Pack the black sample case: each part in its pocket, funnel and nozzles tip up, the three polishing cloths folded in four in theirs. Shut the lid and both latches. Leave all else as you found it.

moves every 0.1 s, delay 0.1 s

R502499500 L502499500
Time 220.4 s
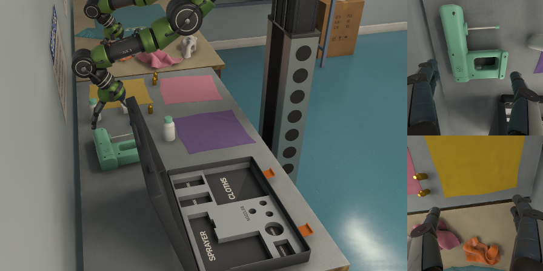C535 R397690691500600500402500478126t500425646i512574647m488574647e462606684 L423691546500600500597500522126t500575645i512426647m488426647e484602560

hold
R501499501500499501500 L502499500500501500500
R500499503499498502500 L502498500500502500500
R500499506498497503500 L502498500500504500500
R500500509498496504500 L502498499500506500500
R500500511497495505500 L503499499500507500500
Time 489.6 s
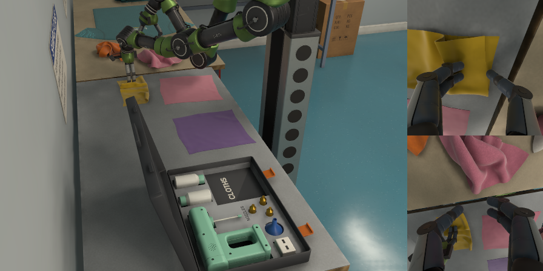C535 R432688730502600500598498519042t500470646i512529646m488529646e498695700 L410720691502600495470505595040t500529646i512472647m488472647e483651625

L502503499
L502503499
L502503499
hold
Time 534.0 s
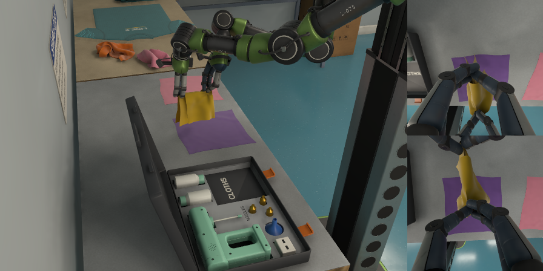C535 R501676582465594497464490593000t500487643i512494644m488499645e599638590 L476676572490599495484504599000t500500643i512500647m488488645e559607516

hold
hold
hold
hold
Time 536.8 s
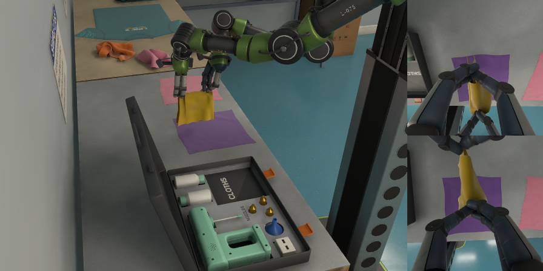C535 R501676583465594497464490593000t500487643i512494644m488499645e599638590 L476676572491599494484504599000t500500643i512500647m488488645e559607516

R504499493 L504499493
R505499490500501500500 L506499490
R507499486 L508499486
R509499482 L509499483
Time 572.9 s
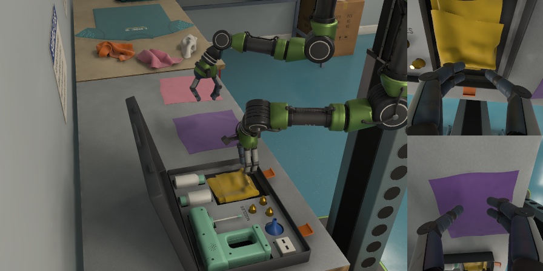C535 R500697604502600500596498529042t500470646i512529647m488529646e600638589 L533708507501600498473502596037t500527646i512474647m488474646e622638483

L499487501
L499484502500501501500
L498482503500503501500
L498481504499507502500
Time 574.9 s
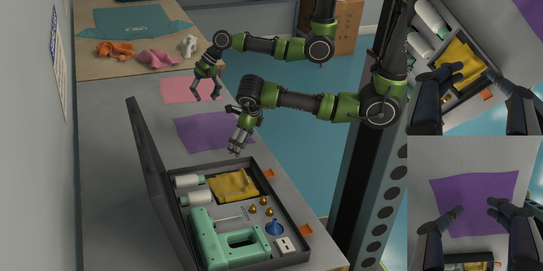C535 R500697604502600500596498529042t500470646i512529647m488529646e600638589 L527697517475597493553520582042t500530646i512471646m488471646e615638484

L498500509496524505500
L498500508496524505500
L498500509496524505500
L498500509496524505500
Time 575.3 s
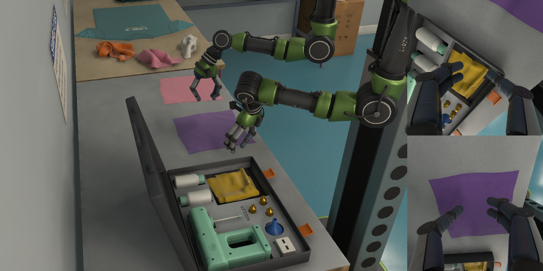C535 R500697605502600500596498529042t500470646i512529647m488529646e600638589 L526697520468595496571527565042t500530646i512471646m488471646e614638485

L498499509496524505500
L498499508496524505500
L499499509496524505500
L499500509496524504500
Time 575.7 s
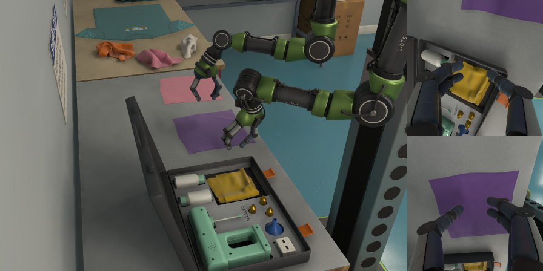C535 R500697605502600500596498529042t500470646i512529647m488529646e600638589 L525697523462593501584534542042t500530646i512471646m488471646e612638486

L499500509496524504500
L499500508496524504500
L499499508495524504500
L499499508495524504500
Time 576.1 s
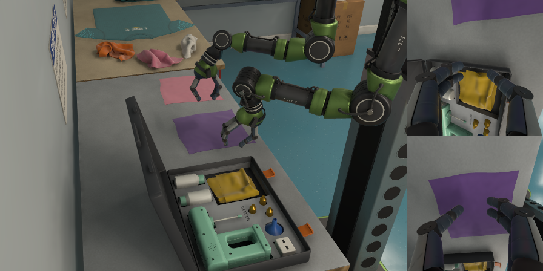C535 R500697605502600500596498529042t500470646i512529647m488529646e600638589 L524697526459591508590539517042t500530646i512471646m488471646e611638487

L498499509496524504500
L498499509496524504500
L499498509496524504500
L499498509495524503500
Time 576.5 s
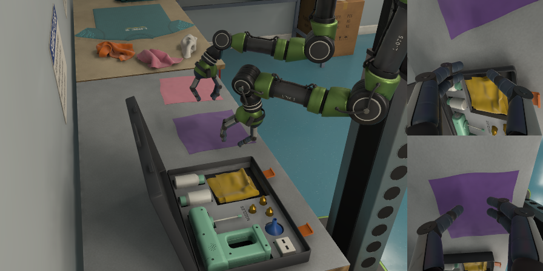C535 R500697605502600500596498529042t500470646i512529647m488529646e600638589 L523697529458590514590543491042t500530646i512471646m488471646e610638488

L499498509496523503500
L500499506497517502500
L500499503
hold
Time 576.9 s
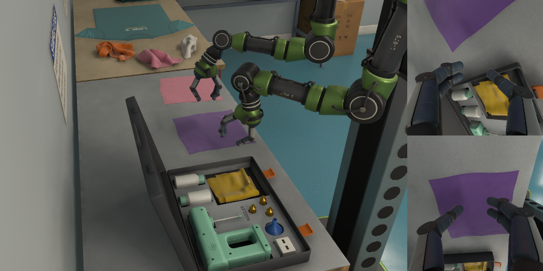C535 R500697605502600500596498529042t500470646i512529647m488529646e600638589 L523697532460589521583545467042t500530646i512471646m488471646e608637489

hold
L501499500
hold
L501499500500501500500
L500498503498508501500
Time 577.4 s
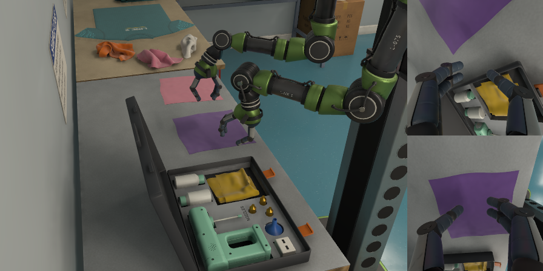C535 R500697605502600500596498529042t500470646i512529647m488529646e600638589 L522697532460589521582545464042t500530646i512471646m488471646e608637489

L499498506497515502500
L499497508496521503500
L499497509496523503500
L499497509495524503500
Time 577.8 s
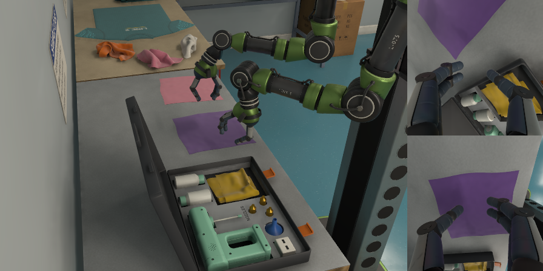C535 R500697605502600500596498529042t500470646i512529647m488529646e600638589 L522696534462589525574545450042t500530646i512471646m488471646e607637490

L499496509495524502500
L499496509495524502500
L498495510495524502500
L498495510495524502500
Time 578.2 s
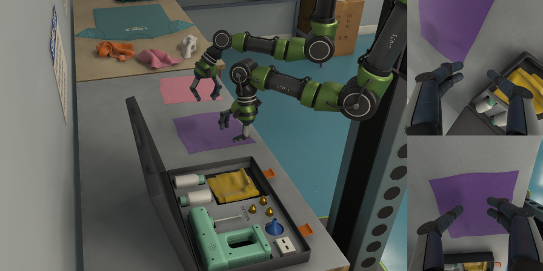C535 R500697605502600500596498529042t500470646i512529647m488529646e600638589 L521695538467590530557544430042t500530646i512471646m488471646e605637491

L498495510495524502500
L499495510495524502500
L499495510494524502500
L498495509494524502500
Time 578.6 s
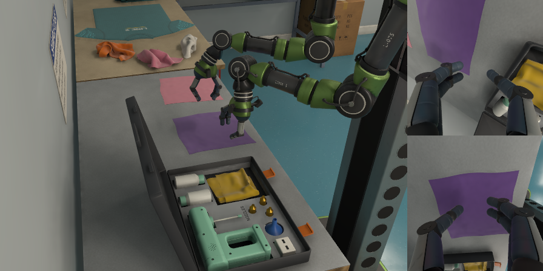C535 R500697605502600500596498529042t500470646i512529647m488529646e600638589 L520694541474591532535540415042t500530646i512471646m488471646e603636493

L498495509494524502500
L498494510494525502500
L498493510494525502500
L498493510494524502500
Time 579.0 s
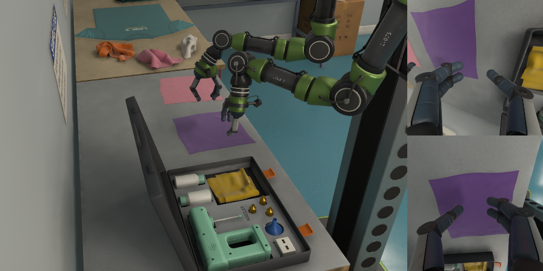C535 R500697605502600500596498529042t500470646i512529647m488529646e600638589 L520692544481593533510535407042t500530646i512471646m488471646e601635495

L498494510494524502500
L498494510494524502500
L498493510494524502500
L498493510494524502500
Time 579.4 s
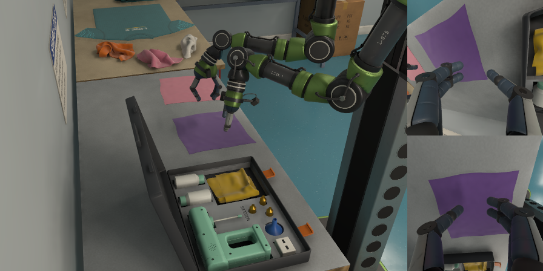C535 R500697605502600500596498529042t500470646i512529647m488529646e600638589 L519691548488595530484528405042t500530646i512471646m488471646e599635498

R501497500 L498493510494524501500
R501494501 L498493511494524501500
R500491502 L497492510494524502500
R500489504 L498492510493524502500
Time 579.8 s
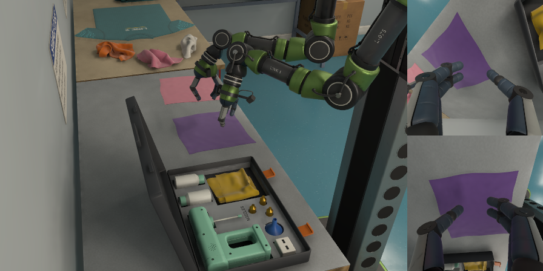C535 R500697605502600500596498529042t500470646i512529647m488529646e600638589 L518689551495596526459522412042t500530646i512471646m488471646e598634500

R500487504 L498493510493524502500
R500486505 L498493511493523502500
R499485505 L498492511493523502500
R500485505500499500500 L497492511493524502500
